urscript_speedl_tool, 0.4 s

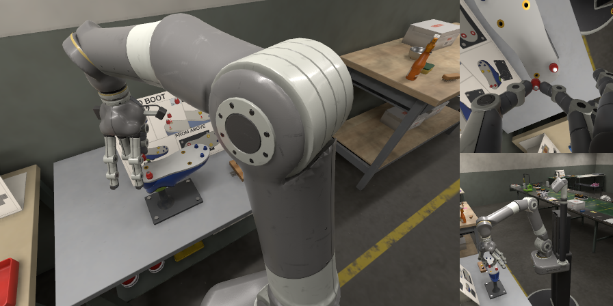R -251 442 428, 0 100 0, -6 0 -100, 10, tips 0 -19 176, 30 100 174, 0 15 178, -30 106 171. Base. Head -14 46. Camera 693, 0 72 70, 100 0 0

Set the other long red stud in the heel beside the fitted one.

speedl(in_tool([0.000, 0.003, 0.015, 0.00, 0.00, -0.18]), a=5)
rq_move(255)
set_thumb([0.000, 0.000, 0.000])
set_index([0.000, 0.000, 0.000])
set_middle([0.000, 0.000, 0.000])
set_ring([0.000, 0.000, 0.000])
set_base([0.000, 0.000, 0.000])
set_head([0.00, 0.00])
